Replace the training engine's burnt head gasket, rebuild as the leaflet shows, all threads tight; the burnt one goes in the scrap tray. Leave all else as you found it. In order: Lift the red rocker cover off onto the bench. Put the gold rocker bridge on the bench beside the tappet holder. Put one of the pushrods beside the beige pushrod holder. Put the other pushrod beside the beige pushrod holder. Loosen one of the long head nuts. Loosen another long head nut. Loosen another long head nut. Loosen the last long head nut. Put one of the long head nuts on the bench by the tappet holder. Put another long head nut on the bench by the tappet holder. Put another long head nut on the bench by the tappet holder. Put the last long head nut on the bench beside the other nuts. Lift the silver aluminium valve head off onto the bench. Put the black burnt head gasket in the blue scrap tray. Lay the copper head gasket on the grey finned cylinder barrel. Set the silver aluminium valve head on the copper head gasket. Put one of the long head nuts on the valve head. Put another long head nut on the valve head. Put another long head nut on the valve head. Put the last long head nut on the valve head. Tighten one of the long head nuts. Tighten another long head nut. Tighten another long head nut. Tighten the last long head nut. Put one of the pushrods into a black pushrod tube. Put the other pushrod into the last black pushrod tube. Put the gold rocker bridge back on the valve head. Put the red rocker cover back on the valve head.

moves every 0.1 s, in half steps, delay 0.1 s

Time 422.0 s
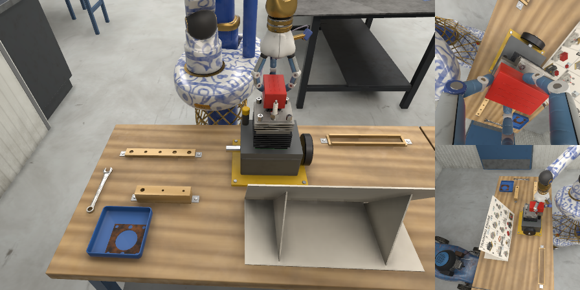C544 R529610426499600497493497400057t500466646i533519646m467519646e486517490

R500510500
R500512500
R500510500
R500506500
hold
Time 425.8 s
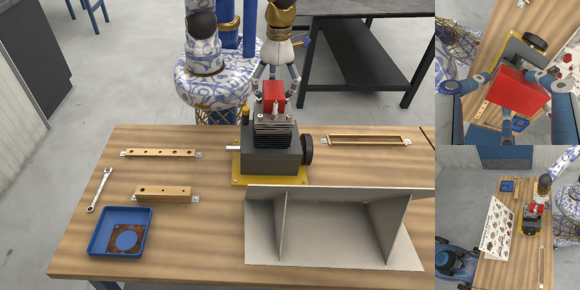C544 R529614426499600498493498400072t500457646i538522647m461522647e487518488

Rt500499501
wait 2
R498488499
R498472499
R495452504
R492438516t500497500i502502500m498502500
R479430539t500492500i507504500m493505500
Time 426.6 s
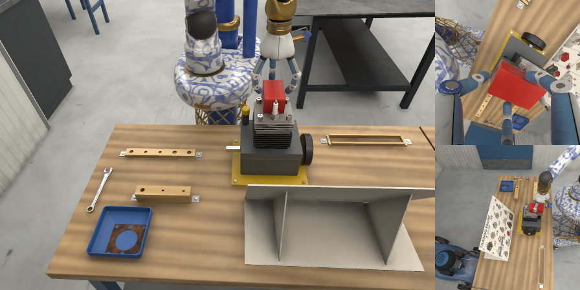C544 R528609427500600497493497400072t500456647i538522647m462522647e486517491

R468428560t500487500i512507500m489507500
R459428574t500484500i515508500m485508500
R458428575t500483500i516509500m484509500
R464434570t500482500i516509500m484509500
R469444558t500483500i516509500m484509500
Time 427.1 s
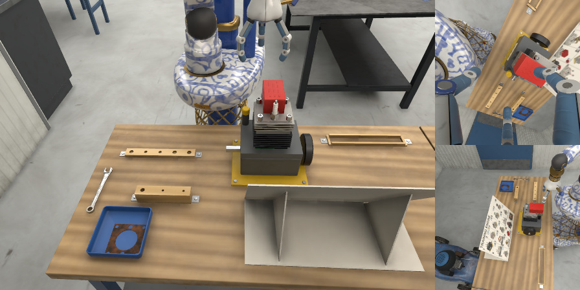C544 R520590441500600497493497400108t500438647i554531647m446531647e480514513

R478462541t500487499i512507499m488507499
R486476525t500492499
R495490511
Ri501501500m499501500
R500500500
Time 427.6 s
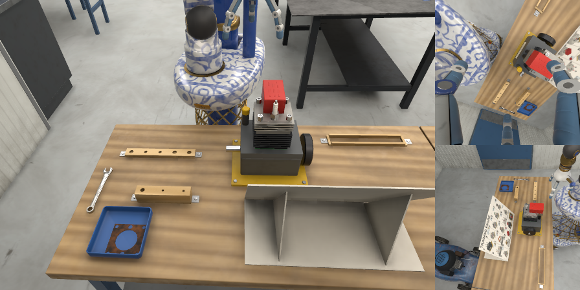C544 R515581451500600497493497400142t500418646i570540647m430540646e477516524

hold
hold
hold
hold
hold
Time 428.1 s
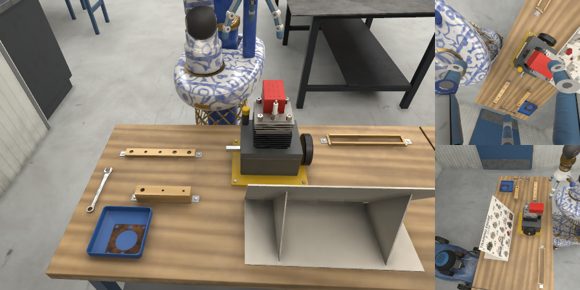C544 R515581451500600498493498400142t500418646i571541647m429541646e477515524

hold
hold
hold
hold
hold
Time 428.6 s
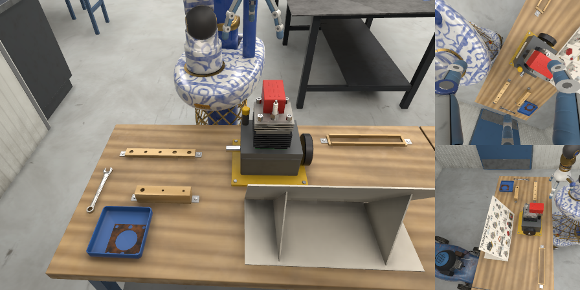C544 R515581451500600498493498400142t500418646i571541647m429541646e477515524

done
